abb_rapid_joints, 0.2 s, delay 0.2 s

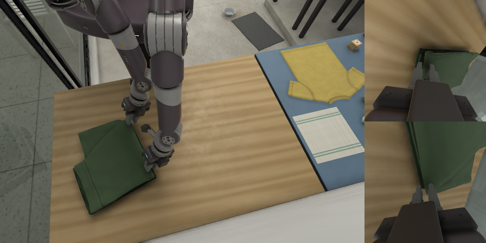R joints -57 46 65 49 -44 36 56, 330 60 69, 28 -32 -90, 59 -68 43, 18. L joints 11 49 56 57 83 22 -49, 499 188 68, 30 -32 -90, 59 -68 44, 18. Torso joints 868. Base. Camera 674 347 841, -44 -9 -89, -20 98 -1
T_ROB_R: MoveAbsJ [-57.2,46.2,64.5,48.7,-44.2,36.2,55.7], vmax, fine, tool0;
T_ROB_R: g_MoveTo 18.1;
T_ROB_L: MoveAbsJ [10.6,49.4,56.4,56.9,83.2,21.9,-49.1], vmax, fine, tool0;
T_ROB_L: g_MoveTo 18.0;
Set_torso [868.1];
Set_base [0.0,0.0,0.0];

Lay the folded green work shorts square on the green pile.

T_ROB_R: MoveAbsJ [-51.1,39.4,63.7,57.5,-35.0,25.8,42.5], vmax, fine, tool0;
T_ROB_R: g_MoveTo 13.1;
T_ROB_L: MoveAbsJ [5.5,56.1,32.3,75.5,61.6,13.6,-24.0], vmax, fine, tool0;
T_ROB_L: g_MoveTo 14.0;
